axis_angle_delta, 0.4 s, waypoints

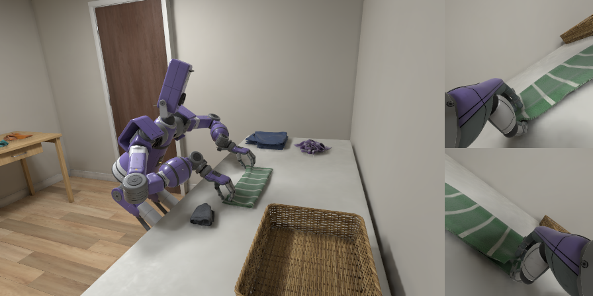R 502 -181 810, 21 0 -98, 98 0 21, 28, tips 15 26 125, 21 69 125, 4 68 125, -13 70 122. L 496 226 808, 40 -7 -91, -91 3 -40, 29, tips 15 -25 124, 21 -69 125, 4 -69 125, -13 -69 122. Base. Camera 893 -1225 1393, -34 89 -30, 94 34 -5

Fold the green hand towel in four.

right position: -1.4 -0.3 7.3; rotation: 0.01 -0.49 0.87 5.7; gripper: 2.9; thumb: 0.0 -0.1 0.0; index: 0.0 0.0 0.0; middle: 0.0 0.0 0.0; ring: 0.0 0.0 0.0
left position: -0.7 1.5 6.5; rotation: 0.33 0.62 -0.71 13.0; thumb: 0.0 0.1 0.0; middle: 0.0 0.0 0.0; ring: 0.0 0.0 0.0
base: 0.0 0.0 0.0
